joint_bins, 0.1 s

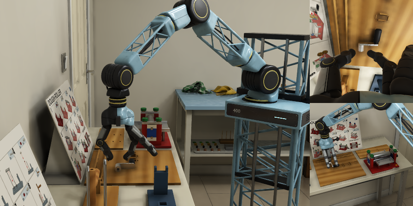R joints 25 50 20 77 -18 57 -136, 838 -184 933, -1 0 -100, -70 72 1, 34, tips 0 -30 176, 30 123 159, 0 28 178, -30 124 157. Torso joints 498. Base. Camera 1805 712 1404, -78 -59 -21, -61 79 2

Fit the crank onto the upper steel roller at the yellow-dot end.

128 128 128 128 128 127 128 57 128 128 128 128 128 128 128 128 128 128 128 128 128 128 128 128
